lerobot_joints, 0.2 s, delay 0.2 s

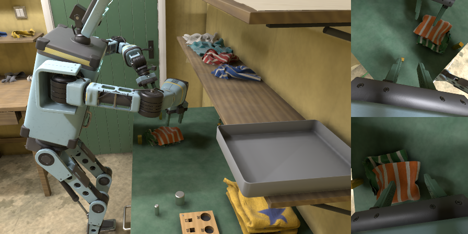R joints 101 11 -93 76 -89 82 -51, 496 -2 875, -15 8 -99, 89 44 -10, 68. L joints 100 70 -92 139 -115 51 22, 399 186 952, 36 -46 -81, -79 -62 0, 38. Torso joints 449. Base. Camera 373 -1305 1600, 9 88 -47, 99 -10 0
{"right_j1.pos": 101.1, "right_j2.pos": 10.9, "right_j3.pos": -93.1, "right_j4.pos": 76.3, "right_j5.pos": -89.1, "right_j6.pos": 81.9, "right_j7.pos": -50.8, "right_grip.pos": 62, "left_j1.pos": 99.9, "left_j2.pos": 70.4, "left_j3.pos": -91.8, "left_j4.pos": 138.7, "left_j5.pos": -115.1, "left_j6.pos": 50.8, "left_j7.pos": 22.3, "left_grip.pos": 35, "t1.pos": 448.9, "forward.pos": 0.0, "left.pos": 0.0, "turn_left.pos": 0.0}

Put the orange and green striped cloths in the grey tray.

{"right_j1.pos": 101.3, "right_j2.pos": 11.1, "right_j3.pos": -93.0, "right_j4.pos": 76.9, "right_j5.pos": -89.0, "right_j6.pos": 82.0, "right_j7.pos": -50.5, "right_grip.pos": 62, "left_j1.pos": 99.9, "left_j2.pos": 70.4, "left_j3.pos": -91.8, "left_j4.pos": 138.7, "left_j5.pos": -115.1, "left_j6.pos": 50.8, "left_j7.pos": 22.3, "left_grip.pos": 35, "t1.pos": 448.9, "forward.pos": -0.1, "left.pos": 0.0, "turn_left.pos": 0.0}
